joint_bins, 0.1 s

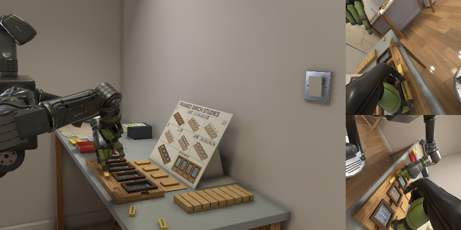R joints 99 103 -87 127 125 -68 -83, 318 -325 165, 42 4 -91, -9 100 0, 47, tips 15 4 125, 15 90 126, 6 43 74, -10 41 66, -21 39 60. L joints 72 17 -83 114 68 -64 5, 329 -100 48, 7 3 -100, 0 100 3, 30, tips 15 -16 124, 16 -76 125, 6 -45 63, -10 -42 56, -22 -42 51. Torso joints 343. Base. Camera -1 -1382 461, 43 89 -16, 90 -44 3

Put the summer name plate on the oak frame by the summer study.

128 128 128 128 128 128 128 125 128 128 128 128 128 128 128 128 128 128 128 128 128 128 128 127 129 127 129 127 129 128 38 128 128 128 128 128 128 128 128 128 128 128 128 128 128 128 128 128 128 128
